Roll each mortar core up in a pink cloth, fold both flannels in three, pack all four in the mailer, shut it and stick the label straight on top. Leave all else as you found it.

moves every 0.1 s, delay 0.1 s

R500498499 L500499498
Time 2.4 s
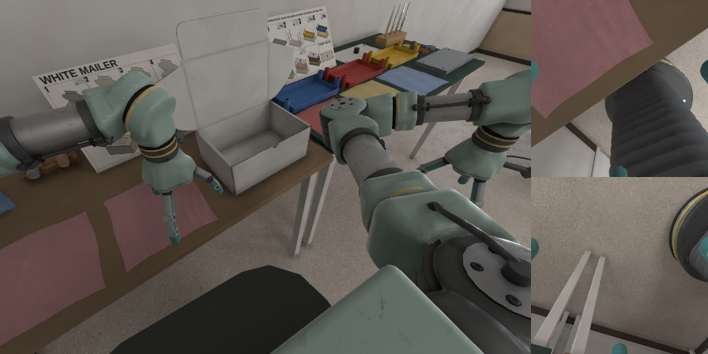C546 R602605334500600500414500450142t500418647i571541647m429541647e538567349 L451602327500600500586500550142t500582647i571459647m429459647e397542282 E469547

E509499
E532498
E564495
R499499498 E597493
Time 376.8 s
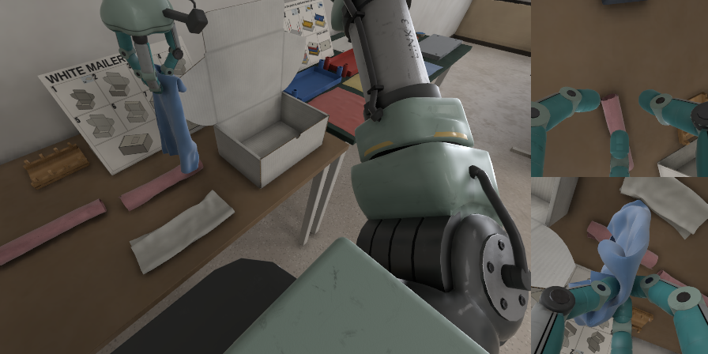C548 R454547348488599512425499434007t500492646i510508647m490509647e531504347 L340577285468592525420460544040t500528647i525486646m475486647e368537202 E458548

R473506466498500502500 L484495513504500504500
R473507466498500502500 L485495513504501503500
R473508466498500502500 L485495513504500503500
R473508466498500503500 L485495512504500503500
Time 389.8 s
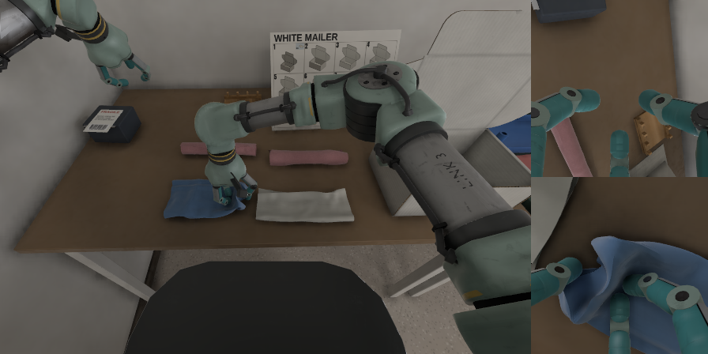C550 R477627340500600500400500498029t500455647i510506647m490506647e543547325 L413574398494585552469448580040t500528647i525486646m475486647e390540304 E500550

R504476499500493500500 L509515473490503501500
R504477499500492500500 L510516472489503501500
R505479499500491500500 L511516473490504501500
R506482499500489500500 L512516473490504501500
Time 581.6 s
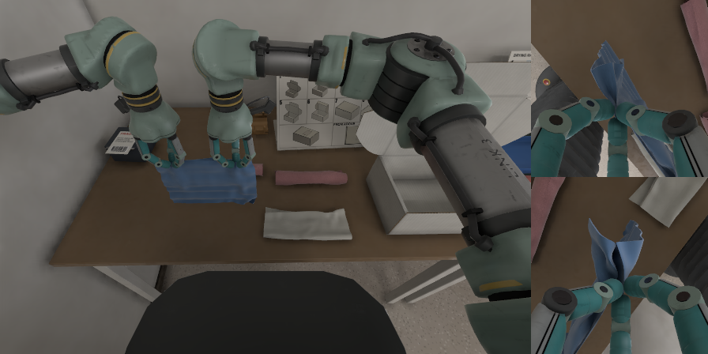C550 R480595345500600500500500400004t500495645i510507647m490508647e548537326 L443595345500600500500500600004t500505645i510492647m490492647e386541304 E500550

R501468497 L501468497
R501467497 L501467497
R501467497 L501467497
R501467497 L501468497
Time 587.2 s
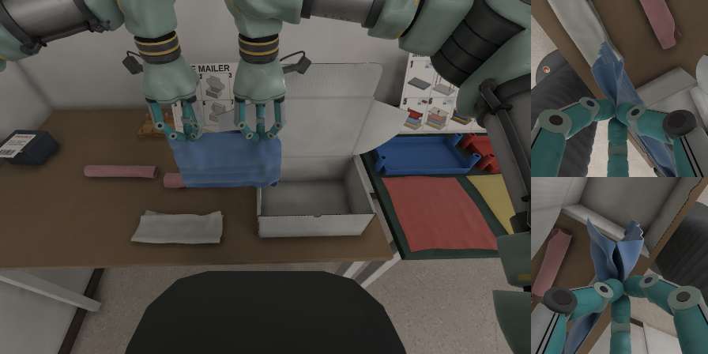C550 R500575343500600500500500400004t500495645i510507647m490507647e565523321 L463575343500600500500500600004t500505645i510492647m490492647e400528310 E500550

R542499500500499500500 L541499499500499500500
R542499500 L542499499
R542499501 L542499500
R542499501 L542498500
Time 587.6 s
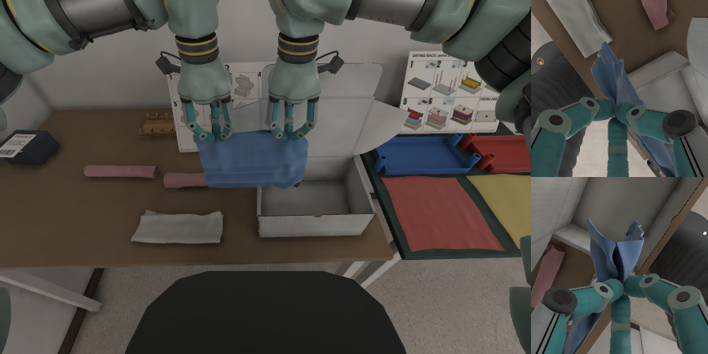C550 R515575344500600501501501400004t500495645i510507647m490507647e579524318 L478575343500600500499500600004t500505645i510492647m490492647e412528316 E500550

R541499501 L541498501500499500500
R539499502499499500500 L539499501
R535499502 L535499501
R530499502500499499500 L530499501501500500500
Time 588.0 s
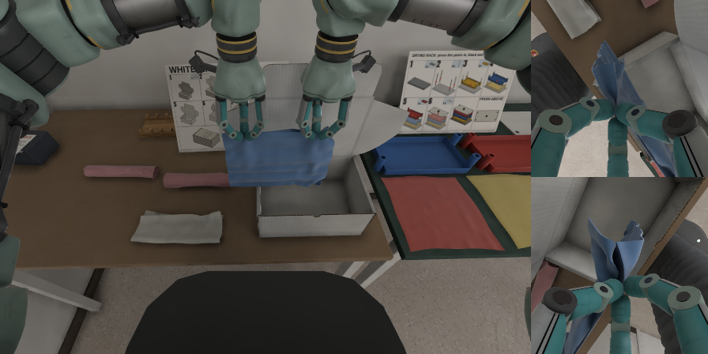C550 R529575345499600500502500400004t500495645i510507647m490507647e590526315 L492575344500600500498500600004t500505645i510492647m490492647e425527320 E500550

R527499501501500499500 L527499501
R526499501 L526499501
R527499501501500500500 L526500501502500500500
R527500502502500500500 L527500502
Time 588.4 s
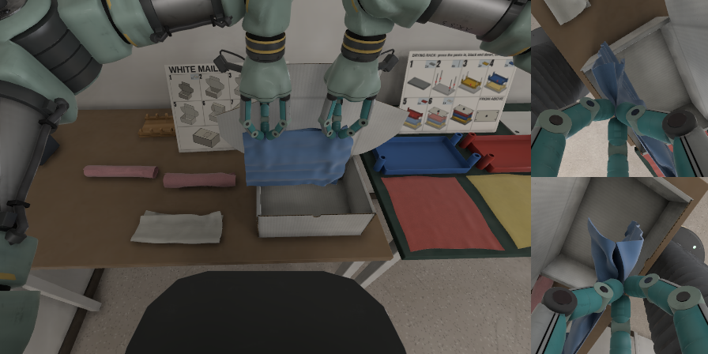C550 R538576347500600501502501400004t500495645i510507647m490507647e598528313 L501576347499600500498500600004t500505645i510492647m490492647e435527324 E500550

R527500503 L527500503503500500500
R525501505503500500500 L525501504503499499500
R520503508504500500500 L520504508504499499500
R514507512506499500500 L514508512506500499500e515511503
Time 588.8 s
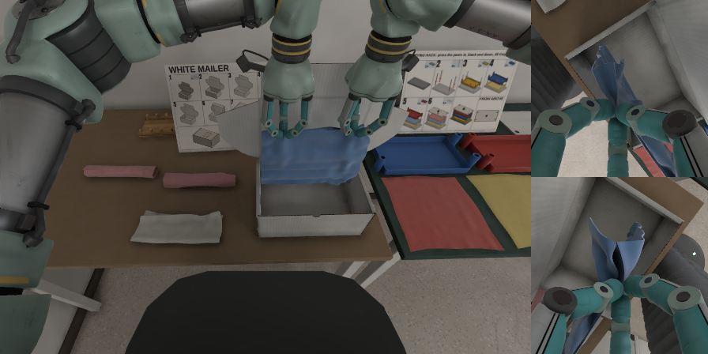C550 R548577349499600503502503400004t500495645i510507647m490507647e605530309 L511577348499600503498497600004t500505645i510492647m490492647e444527325 E500550

R507513513507500499500 L507514514507500500500
R502519513508500499500 L501519513508500500500
R499522511509500500500 L499522511508500500500
R498523510509500500500 L498523510509500500500
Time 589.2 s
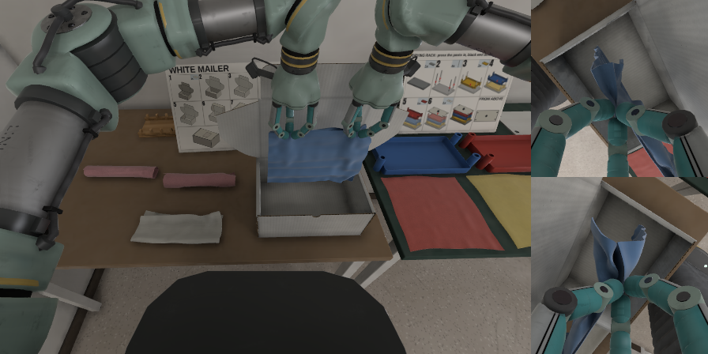C550 R550584353500599512503512401004t500495645i510507647m490507647e607537308 L513584352499599511497489599004t500505645i510492647m490492647e447532323 E500550

R498523509508500500500 L498523509508500500500
R499523508507500500500 L498523507507500500500
R499522506506500500500 L498522506506500499500
R499520505505500500500 L498520505505500499500
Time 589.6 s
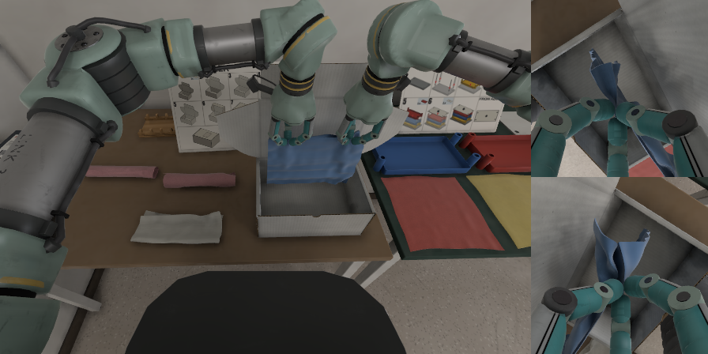C550 R550592357500598521503521402004t500495645i510507647m490507647e609545308 L513592356499598520497480598004t500505645i510492647m490492647e446538324 E500550

R498513503 L498513503
L499506501502500500500
R499500499501500500500 L499500499
R499498498
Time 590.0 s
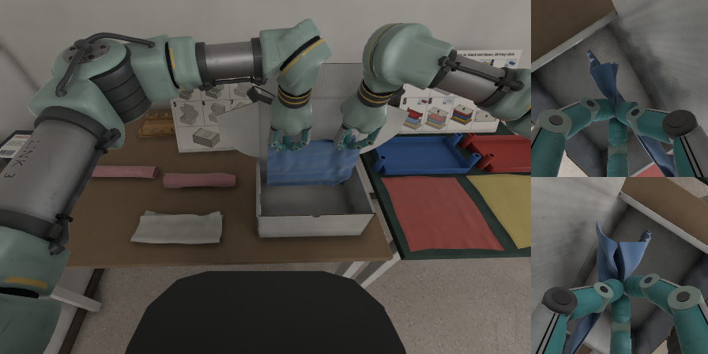C550 R551596360500597524502524403004t500495645i510507647m490507647e609549309 L513596359500597524497476597004t500505645i510492647m490492647e445540327 E500550

hold
hold
hold
R498498499 L498499499
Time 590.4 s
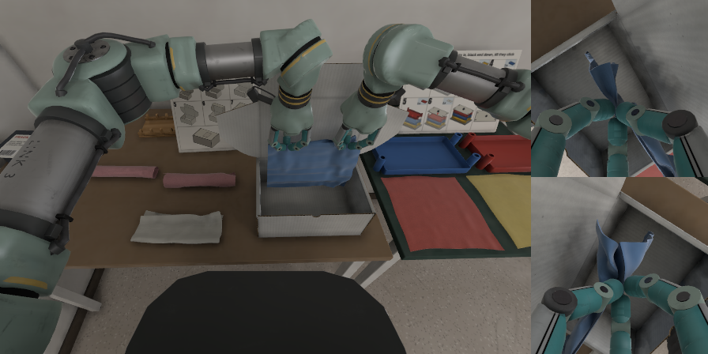C550 R550597359499597524503524403004t500495645i510507647m490507647e610550308 L513597357499597524497476597004t500505645i510492647m490492647e445542325 E500550

R497498499 L497499499
hold
hold
hold
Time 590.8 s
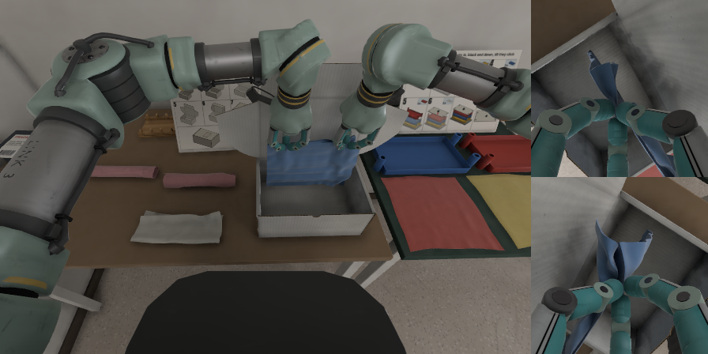C550 R550597359499597524503524403004t500495645i510507647m490507647e609550308 L513597357499597524497476597004t500505645i510492647m490492647e445542325 E500550

R499500499 L499499499
R499506501501500500500 L499505501501500500500
R499513503503500500500 L499513502503500500500
R499518503504500500500 L499519504504500500500
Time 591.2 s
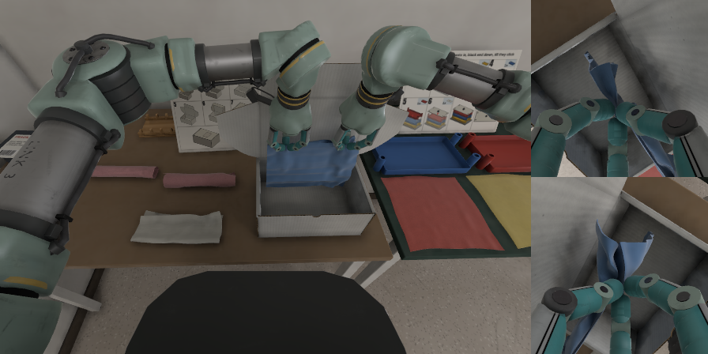C550 R550598359499597525503525403004t500495645i510507647m490507647e609551308 L513598358499597525497475597004t500505645i510492647m490492647e445542325 E500550

R499520503504500500500 L499520504504500500500
R498520503504500500500 L499520503504500500500
R499520502e498522500 L499520502
R499520501502500500500 L498520501502500500500
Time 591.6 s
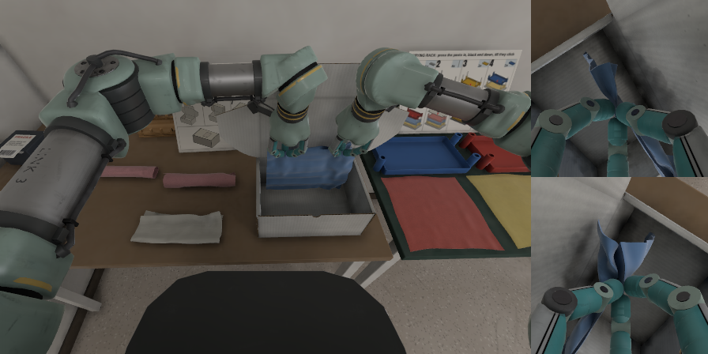C550 R550606361499596529503529404004t500495645i510507647m490507647e610557308 L513605359499596529497471596004t500505645i510492647m490492647e445547325 E500550

R499520499 L498520500
R499517496499500500500 L499518496498500500500
R499515492496500500500 L499516492495500500500
R499513488492500500500 L499513488493500499500
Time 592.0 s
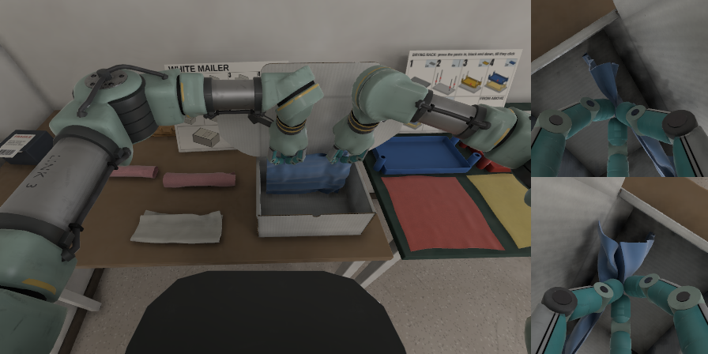C550 R550611362500596529502529404004t500495645i510507647m490507647e610561308 L513611361499596529498471596004t500505645i510492647m490492647e445550328 E500550

R499512486490500500500 L499512486491500499500
R499510485490500500500 L499510485490500500500
R499510485490500500500 L499510485489500500500
R500510485489500500500 L500510484489500500500
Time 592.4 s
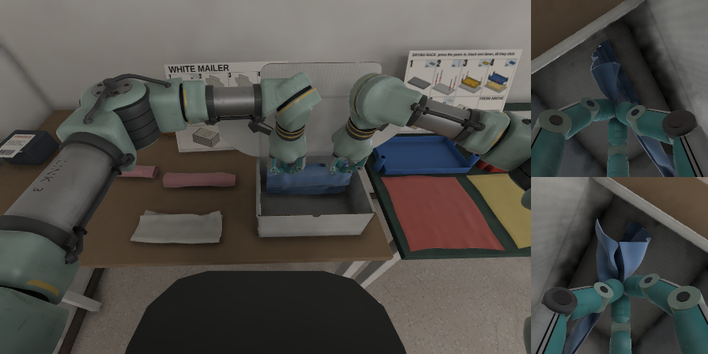C550 R550616357499598518502518402004t500495645i510507647m490507647e609562308 L513616356500598518498482598004t500505645i510492647m490492647e445554328 E500550

R500511485489500499500 L500511485489500500500
R499511486489500499500 L500511486490500500500
R499511486490500500500 L499512486490500500500
R499511486490500500500 L499512486490500500500
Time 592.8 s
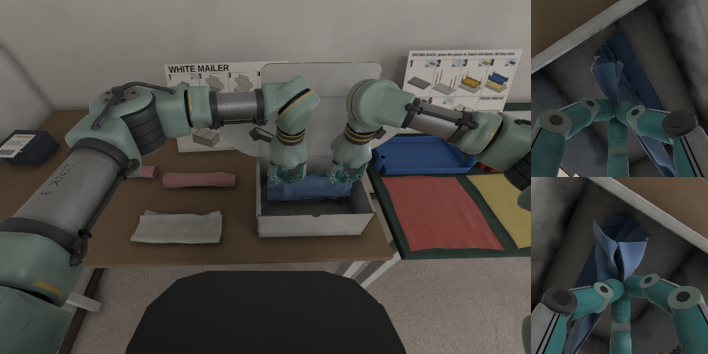C550 R550620352500600505502505400004t500495645i510507647m490507647e608563309 L513620351499600505498495600004t500505645i510492647m490492647e446557328 E500550

R500512486490500500500 L499512486490500500500
R500512486490500500500 L499512486489500500500
R500512486489500500500 L499512486489500500500
R499512486489500500500 L499512486490500499500
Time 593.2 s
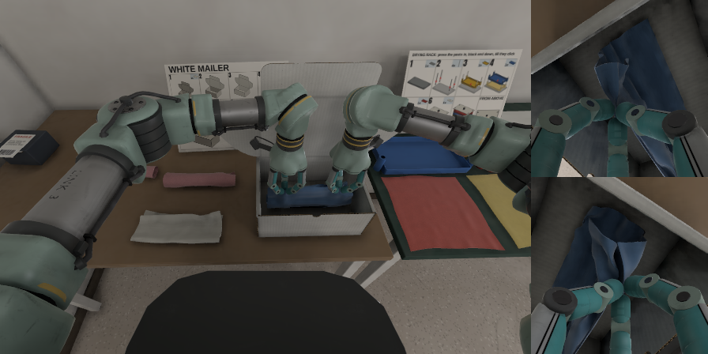C550 R550625347500600493502493400004t500495645i510507647m490507647e607564309 L513625346499600492498508600004t500505645i510492647m490492647e447561327 E500550

R499511487490500500500 L499511486490500499500
R499509487491500500500 L499510487491500500500
R499508488491500500500 L500508488491500500500
R500507489491500500500 L500508488492500500500
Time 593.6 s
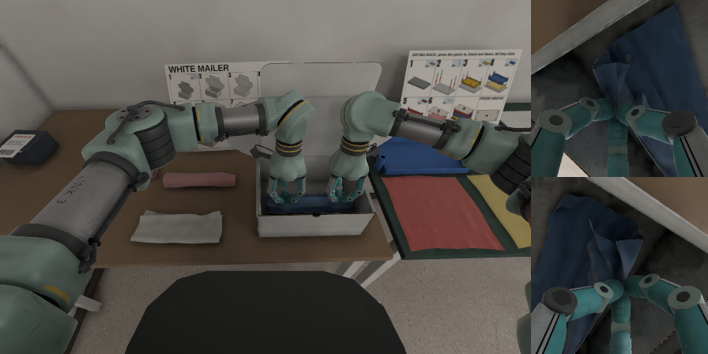C550 R550629342499598480502480402004t500495645i510507647m490507647e606566310 L513629342500598480498519598004t500505645i510492647m490492647e448565327 E500550

R500507489492500500500 L499507489492500500500
R499505491493500500500 L499505491493500500500
R499504492495500499500 L499504492494500500500
hold
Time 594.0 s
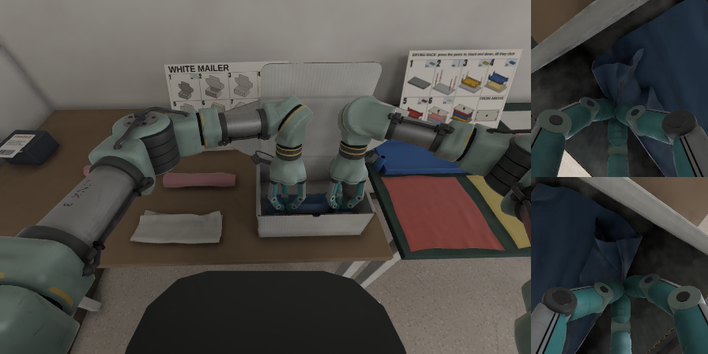C550 R550632339499596471502471404004t500495645i510507647m489507647e604567310 L514632338500596471498529596004t500505645i510492647m490492647e450567326 E500550

hold
hold
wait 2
R499500499 L499501499
R499503499 L499503499
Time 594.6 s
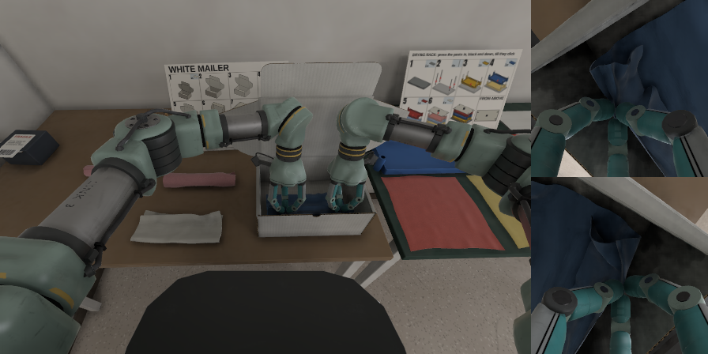C550 R551633338500595469502469405004t500495645i510507647m489507647e604567311 L514633337500595469498531595004t500505645i510492647m490492647e450568326 E500550

R499506499 L499506499
R499508500 L499507500
R499506503 L498506503501500500500
R499504506502500500500 L498504506502500500500
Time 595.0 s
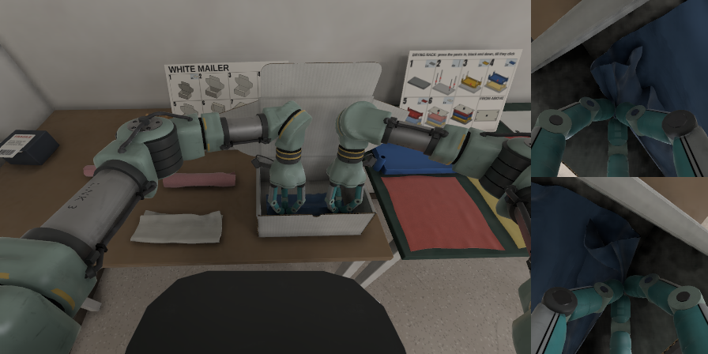C550 R550635338500595469502469405004t500495645i510507647m489507647e604569311 L514635338500595469498531595004t500505645i510492647m490492647e450569326 E500550

R499502508503500500500 L499502508503500500500
R499501509503500500500 L499501509503500500500
R499501509504500500500 L499501510504500500500
R499501510505500500500 L498501510505500500500
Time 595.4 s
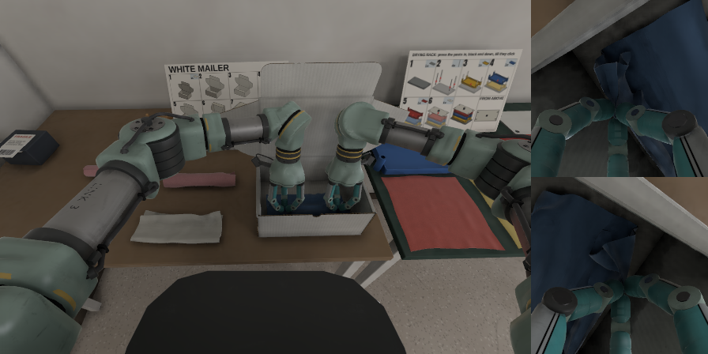C550 R550637342500596472502472404004t500495645i510507647m489507647e603570311 L514636341499596472498528596004t500505645i510492647m490492647e451570326 E500550

R499501509506500500500 L498501509506500500500
R499500509506500500500 L498500509506500500500
R499500509507500500500 L499501509507500499500
R499501509507500500500 L499501509507500499500
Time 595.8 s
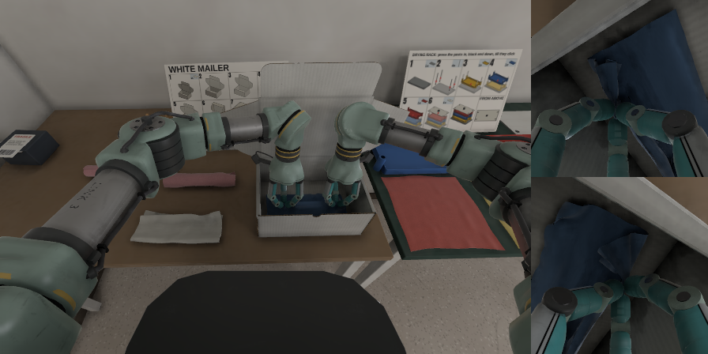C550 R550637345500598478502479402004t500495645i510507647m489507647e602571311 L513637345499598478498522598004t500505645i510492647m490492647e451569326 E500550

R499502509507500500500 L499502508507500500500
R499503508506500500500 L499503508506500500500
R499504508506500500500 L499504508506500500500
R499504508506500500500 L499504508506500500500e501507498
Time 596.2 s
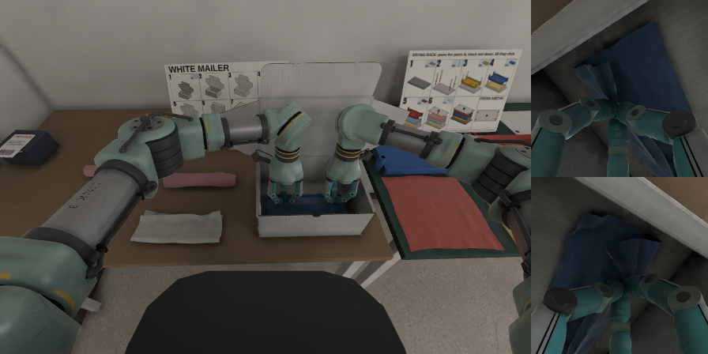C550 R550639349500599486502486401004t500495645i510507647m489507647e603573310 L513639348500599486498514599004t500505645i510492647m490492647e451569326 E500550

R499504508507500500500 L498504508506500500500
R499504508506500500500 L498504507506500500500
R499504507506500500500 L499505507506500500500
R499504508506500500500 L499505507506500500500
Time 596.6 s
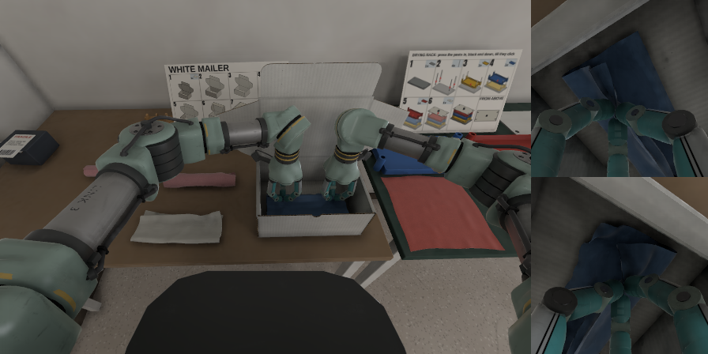C550 R550641353499600493502493400004t500495645i510507647m489507647e603575310 L513641352500600493498507600004t500505645i510492647m490492647e450571325 E500550

R498504508506500500500 L499505508506500500500
R499505508506500500500 L499505508506500500500
R499505507505500500500 L499505508505500500500
R499505507505500500500 L499505507505500500500
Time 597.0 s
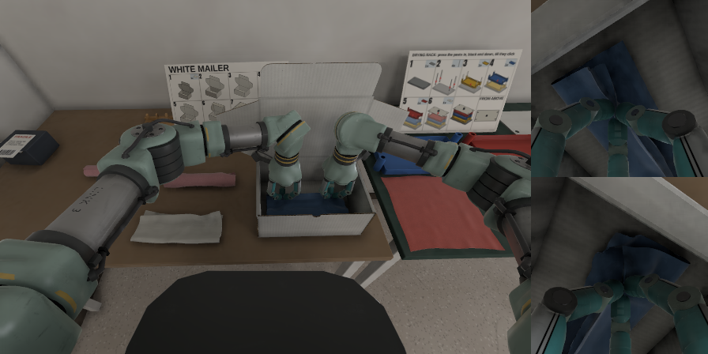C550 R550643356499600500502500400004t500495645i510507647m489507647e603577309 L513643355499600500498500600004t500505645i510492647m490492647e450572325 E500550

R499504506504500500500 L499504506504500500500
R499503504503500500500 L498503504504500500500
R499501502
hold
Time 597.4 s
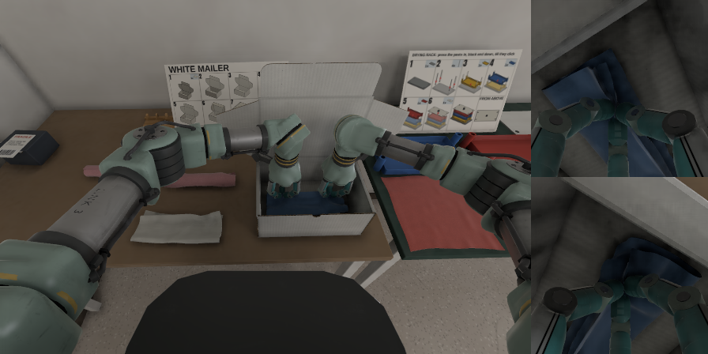C550 R550645359499600505502505400004t500495645i510507647m489507647e602579308 L513645358499600505498495600004t500505645i510492647m490492647e451573325 E500550

R499498499501500499500
R499498499
hold
R499498499500500500500t500490502i503500500m498500499 Lt500510502i503501500m498501500
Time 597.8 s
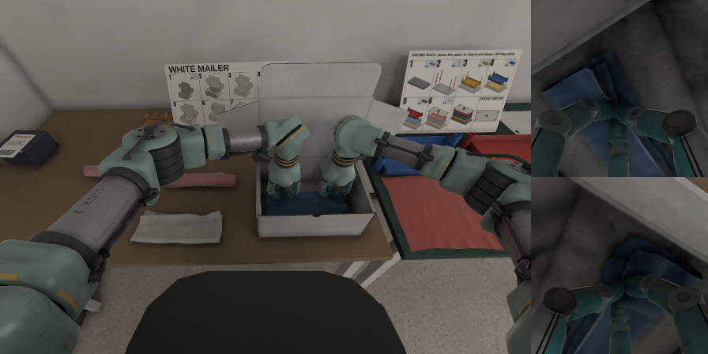C550 R550645359500600505502505400004t500495645i510507647m489507647e602579308 L513645358499600506498494600004t500505645i510492647m490492647e450573325 E500550

Rt500484502i507502500m494502499 Lt500516502i507499499m493499499
R499499499t500484502 Lt500516502
Rt500494500i504502500m496502500 Lt500506501i504498500m496498500
Rt500501500i501500500 Lt500499500i501499501
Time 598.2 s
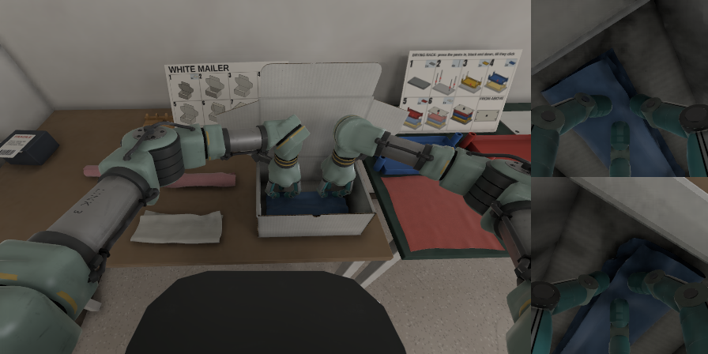C550 R550645359500600505502505400021t500480647i516509647m485509646e602579308 L513645358499600506498494600021t500521647i515492646m484492646e450573325 E500550

R499499500 L499499500m500499500
hold
L500499501
R499498500m501500500
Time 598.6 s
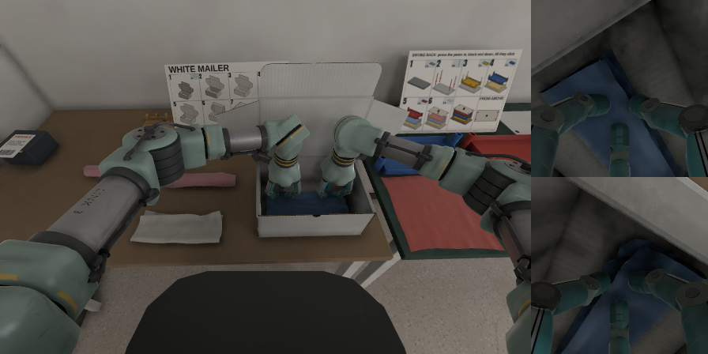C550 R550645359500600505502505400021t500482647i516509646m484509646e602579309 L513645358499600506498494600021t500518647i516491647m484491646e451574325 E500550

R499497501 L499498500
R499496501 L499496500
R499494500 L499494500
R499493499 L499493500
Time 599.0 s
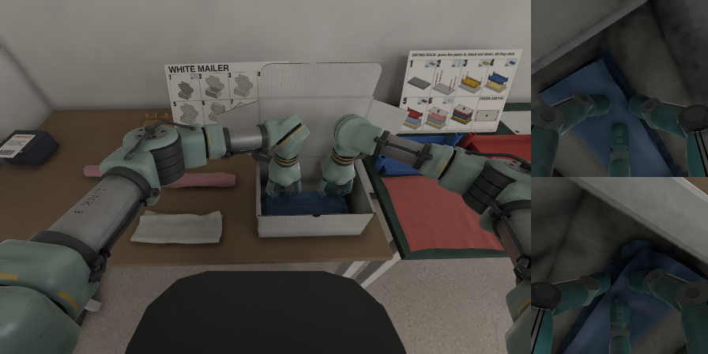C550 R550645360500600505502505400020t500482647i516509646m485509646e602579309 L513645359499600506498494600021t500518647i516491647m484491646e451573325 E500550

R499489499 L499489499
R499485498 L499485498
R499479497 L499479497
R499475495 L499475495
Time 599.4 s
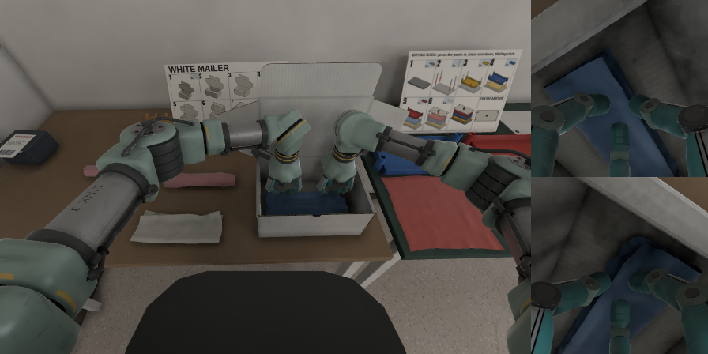C550 R550641360500600505502505400020t500482647i516509646m485509646e602577309 L513641359499600506498494600021t500518647i516491647m484491646e451571325 E500550

R500472494 L499472494
R500470493 L499470493499500500500
R500468491499500500500 L499469491
R499467489498500500500 L499468489498500500500
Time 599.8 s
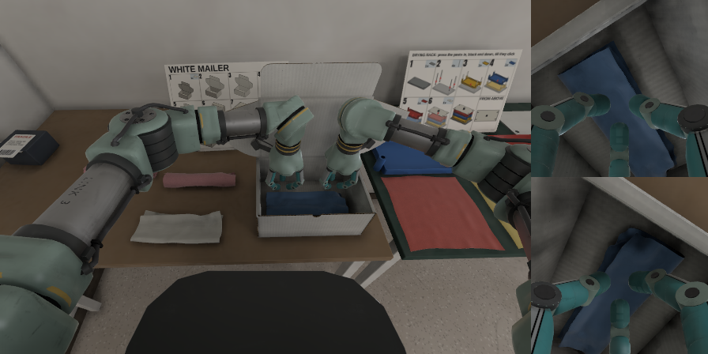C550 R550632358500600506502506400020t500482647i516509646m485509646e604571309 L513632357499600505498495600021t500518647i516491647m484491646e449566327 E500550

R499467488497500500500 L499467488497500500500
R499468487496500500500 L499468487496500499500
R499473488 L499473488
R499479490497500500500 L499480490497500500500
